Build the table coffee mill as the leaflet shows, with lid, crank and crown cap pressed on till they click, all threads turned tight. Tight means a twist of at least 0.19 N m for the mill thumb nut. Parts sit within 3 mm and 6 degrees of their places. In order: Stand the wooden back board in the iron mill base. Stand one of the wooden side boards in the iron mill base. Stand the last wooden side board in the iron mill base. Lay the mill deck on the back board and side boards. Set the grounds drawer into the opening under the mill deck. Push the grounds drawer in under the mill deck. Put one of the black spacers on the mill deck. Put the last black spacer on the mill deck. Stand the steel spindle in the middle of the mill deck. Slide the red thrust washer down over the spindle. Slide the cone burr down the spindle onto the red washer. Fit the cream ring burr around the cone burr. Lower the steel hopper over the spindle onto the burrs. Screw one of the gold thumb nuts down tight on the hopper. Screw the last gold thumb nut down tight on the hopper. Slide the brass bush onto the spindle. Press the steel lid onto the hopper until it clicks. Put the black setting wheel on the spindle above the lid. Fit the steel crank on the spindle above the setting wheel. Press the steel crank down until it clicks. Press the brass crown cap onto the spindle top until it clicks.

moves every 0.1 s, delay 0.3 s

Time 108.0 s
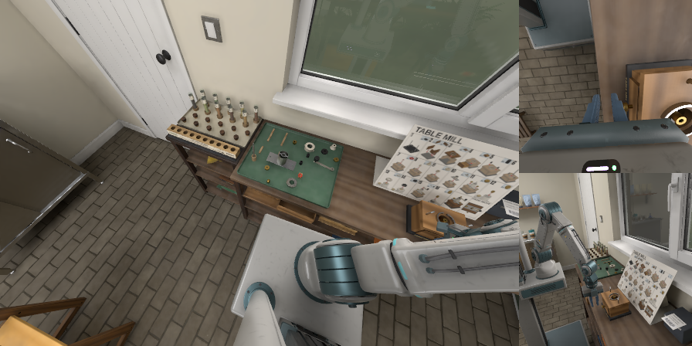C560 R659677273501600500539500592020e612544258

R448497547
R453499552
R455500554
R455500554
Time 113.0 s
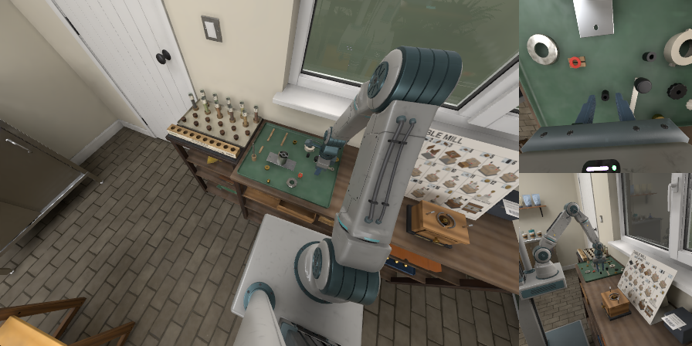C560 R569683360500600500540500592036e561545320

R500502500
hold
hold
hold
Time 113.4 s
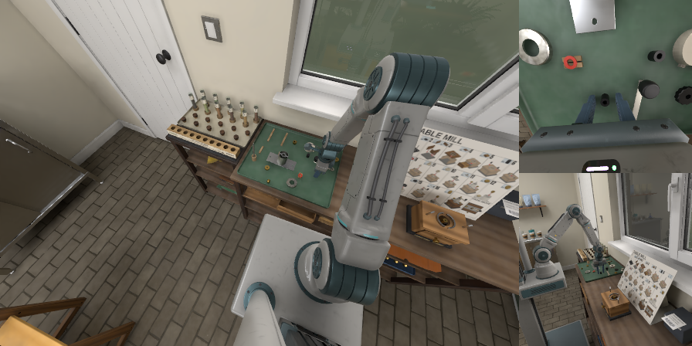C560 R570687360500600500539500592036e562549323

R500500500500500500464
hold
hold
hold
R500499500
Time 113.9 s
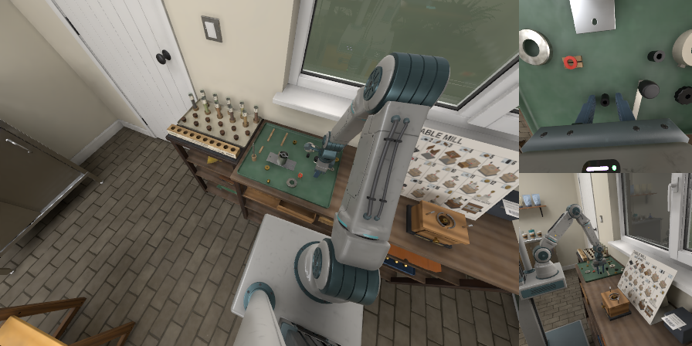C560 R570687360500600500539500592032e562549323

R502494499
R504490497
R509491494
R515494491500501500500
